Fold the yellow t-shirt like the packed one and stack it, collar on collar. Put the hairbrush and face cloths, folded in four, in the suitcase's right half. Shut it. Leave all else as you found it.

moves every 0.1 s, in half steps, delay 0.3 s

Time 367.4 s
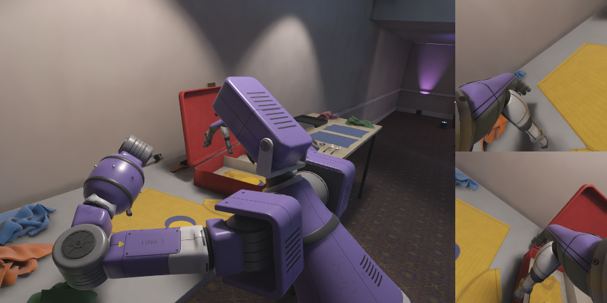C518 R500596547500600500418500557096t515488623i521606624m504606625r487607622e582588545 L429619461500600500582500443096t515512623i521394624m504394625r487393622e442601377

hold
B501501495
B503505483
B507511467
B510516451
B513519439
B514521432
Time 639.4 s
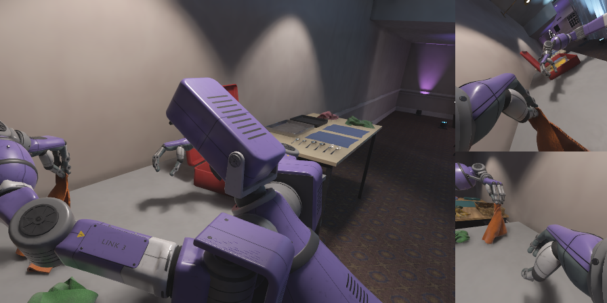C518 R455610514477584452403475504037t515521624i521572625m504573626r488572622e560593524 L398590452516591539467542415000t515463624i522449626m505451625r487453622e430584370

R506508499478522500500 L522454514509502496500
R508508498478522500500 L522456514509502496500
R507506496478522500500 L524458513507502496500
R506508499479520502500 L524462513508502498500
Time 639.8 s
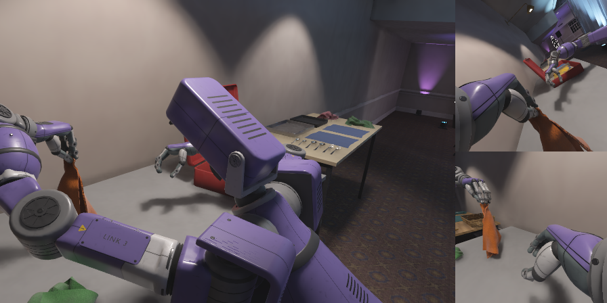C518 R456611513468575443405477522037t515521624i521572625m504573626r488572622e566593523 L403580455518588544466547419000t515462624i522449626m505451625r487453622e431580370

R506508499479520502500 L524468513508502498500
R505508497478522500500 L523470515505502497500
R507506496478522500500 L523470515504502498500
R508506498479520502500 L526472516504502498500
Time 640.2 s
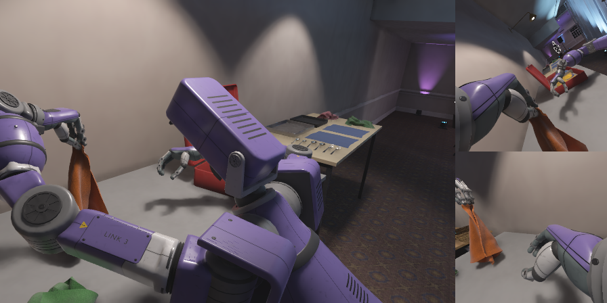C518 R457613513458565437410481540037t515521624i521572625m504573626r488572622e572593521 L408571457520585548466552422000t516462624i522449626m505451625r487453622e431578371

R508508498479520502500 L526472516504502498500
R505508497478520500500 L523474515504502498500
R505508496478520500500 L524478517
R505506497482518500500 L523484515502502499500e504488503
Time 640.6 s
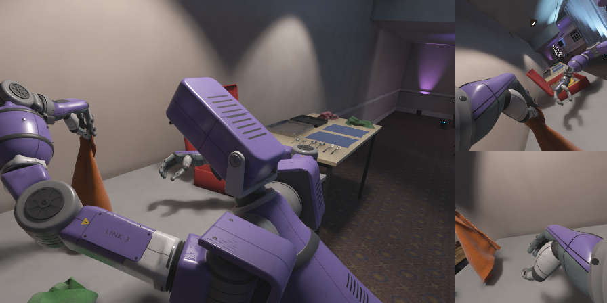C518 R458613512448554435418489556037t515521624i521572625m504573626r488572622e577592519 L413565461522583550466555424000t516462624i522449626m505451625r487453622e432577372

R505504497487514500500e513498496 L517486512502502499500
R504502498489510501500 L512490507
R500502500494506501500 L504498505502500499500
hold
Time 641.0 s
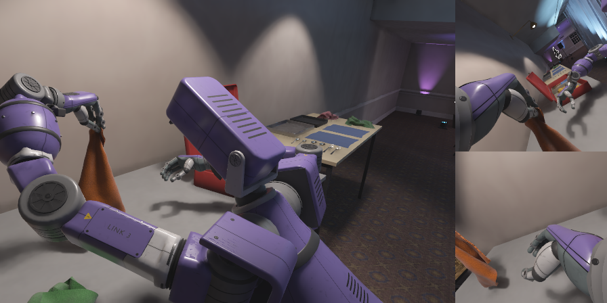C518 R459614511438545435427498568037t515521624i521572625m504573626r488572622e580590518 L418560464524582551465557425000t516462624i522449626m505451625r487453622e433574374

hold
L500500500
hold
hold
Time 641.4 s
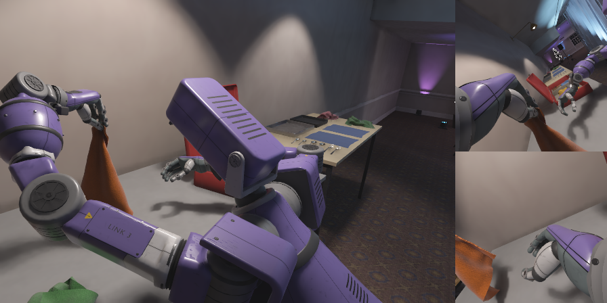C518 R459615511436542436429500571037t515521624i521572625m504573626r488572622e581590517 L419560465524582552465557426000t516462624i522449626m505451625r487453622e433574374

hold
hold
hold
hold
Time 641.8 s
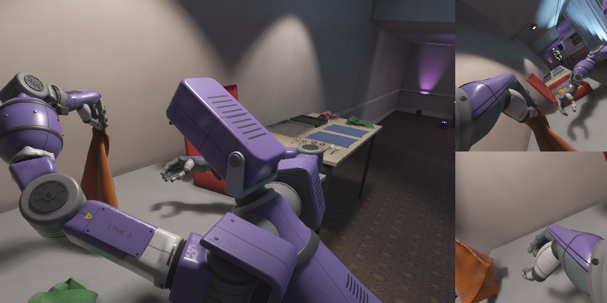C518 R459615511436542436429500571037t515521624i521572625m504573626r488572622e581590517 L419560465524582552466558426000t516462624i522449626m505451625r487453622e433574374

hold
hold
hold
hold
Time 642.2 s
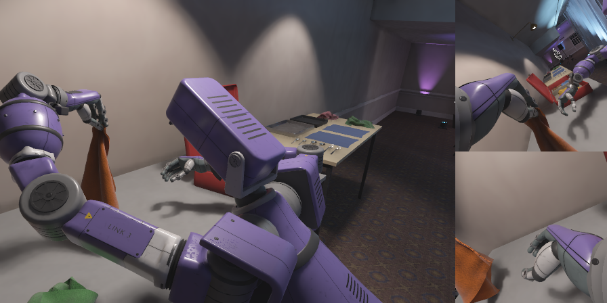C518 R459615511436542436429500571037t515521624i521572625m504573626r488572622e581590517 L419560465524582552465558426000t516462624i522449626m505451625r487453622e433574374

hold
hold
hold
hold
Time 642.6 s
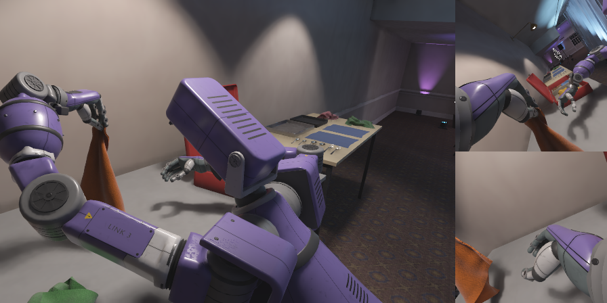C518 R459615511436542436429500571037t515521624i521572625m504573626r488572622e581590517 L419560465524582552465558426000t516462624i522449626m505451625r487453622e433574374

hold
hold
hold
hold
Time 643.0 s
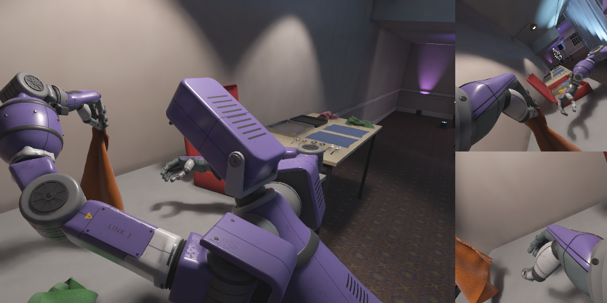C518 R459615511436542436429500571037t515521624i521572625m504573626r488572622e581590517 L419560465524582552465558426000t516462624i522449626m505451625r487453622e433574374

hold
hold
hold
hold
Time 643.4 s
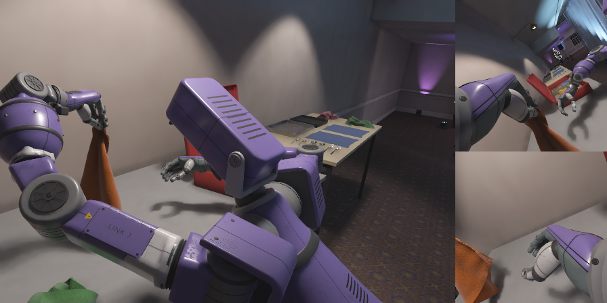C518 R459615511436542436429500571037t515521624i521572625m504573626r488572622e581590517 L419560465524582552466558426000t516462624i522449626m505451625r487453622e433574374

hold
hold
hold
hold
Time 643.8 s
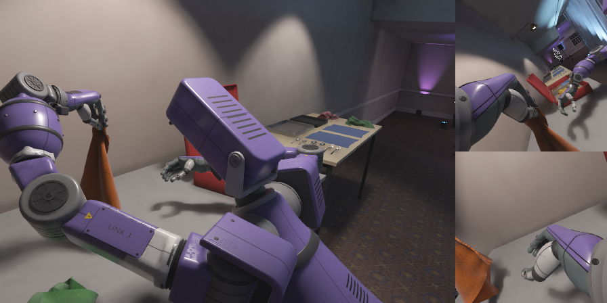C518 R459615511436542436429500571037t515521624i521572625m504573626r488572622e581590517 L419560465524582552466558426000t516462624i522449626m505451625r487453622e433574374

hold
hold
hold
hold
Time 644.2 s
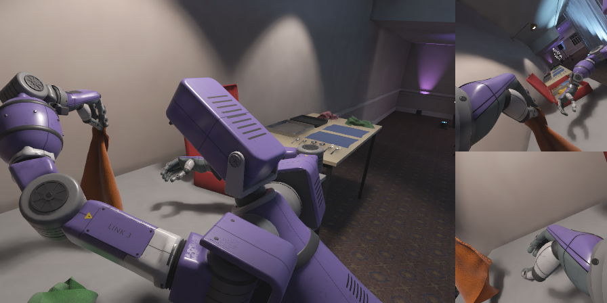C518 R459615511436542436429500571037t515521624i521572625m504573626r488572622e581590517 L419560465524582552466558426000t516462624i522449626m505451625r487453622e433574374

hold
hold
hold
hold
hold
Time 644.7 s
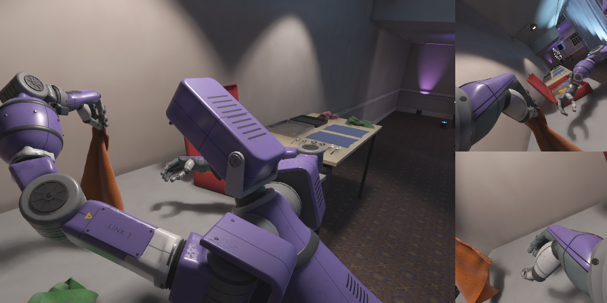C518 R459615511436542436429500571037t515521624i521572625m504573626r488572622e581590517 L419560465524582552466558426000t516462624i522449626m505451625r487453622e433574374

hold
hold
hold
hold
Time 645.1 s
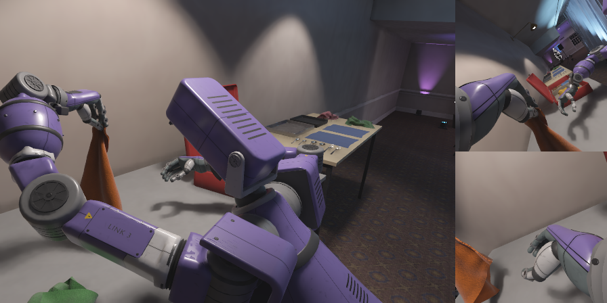C518 R459615511436542436429500571037t515521624i521572625m504573626r488572622e581590517 L419560465524582552466558426000t516462624i522449626m505451625r487453622e433574374

hold
hold
hold
hold
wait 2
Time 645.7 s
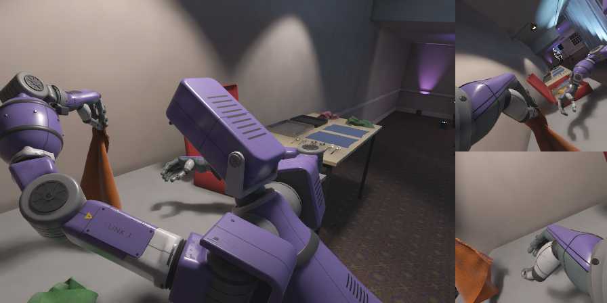C518 R459615511436542436429500571037t515521624i521572625m504573626r488572622e581590517 L419560465524582552465558426000t516462624i522449626m505451625r487453622e433574374

hold
hold
hold
hold
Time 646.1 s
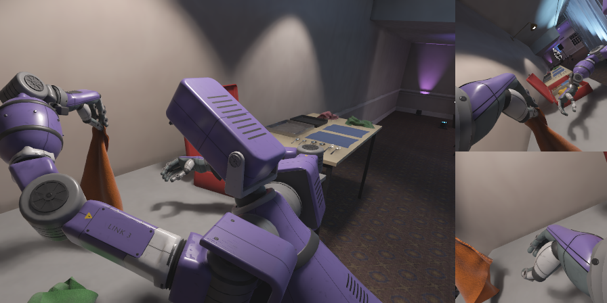C518 R459615511436542436429500571037t515521624i521572625m504573626r488572622e581590517 L419560465524582552465558426000t516462624i522449626m505451625r487453622e433574374

R499500498t500501500m500499500r499499500
R486498494500496500500r499496500
R469494486498492501500t501511498i499494499m500496499
R452490479496488502500t500502500i500498500m500497500r500498500
R440488474497486504500t500506499i500497500m500498499
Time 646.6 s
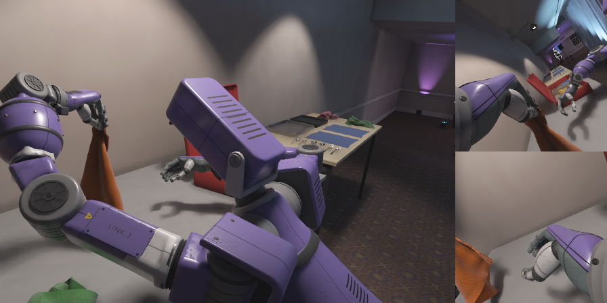C518 R459615511436542436429500571036t515521624i521572625m504572626r487572622e581590517 L419560465524582552465558426000t516462624i522449626m505451625r487453622e433574374

R437488471497484504500t501516495i500491498m500494498
R435488467497482504500t500501500i500499500m500499500
R438492464496482502500t500494502
R439496463496484502500
